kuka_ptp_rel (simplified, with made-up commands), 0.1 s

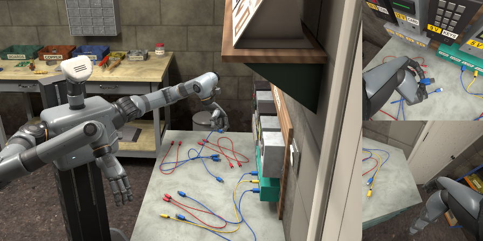R joints 79 58 -48 112 -113 95 -115, 502 -49 202, 0 0 -100, 100 0 0, 96, tips 17 -13 122, 29 106 123, 6 107 125, -18 107 121. L joints -39 74 66 109 -100 98 -78, 382 507 198, 47 -41 -78, 7 -87 49, 2, tips 17 -33 108, 25 -58 110, 6 -45 63, -14 -42 56. Torso joints 565. Base. Camera 1508 -472 1002, -74 51 -45, 58 81 -3

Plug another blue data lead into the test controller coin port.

R: PTP_REL {A1 0.05, A2 -0.04, A3 -0.01, A4 0.01, A5 -0.01, A6 0.05, A7 0.04}
L: PTP_REL {A1 1.66, A2 1.09, A3 2.42, A4 -1.88, A5 1.30, A6 1.00, A7 0.05}
L: GRIP(0.0)
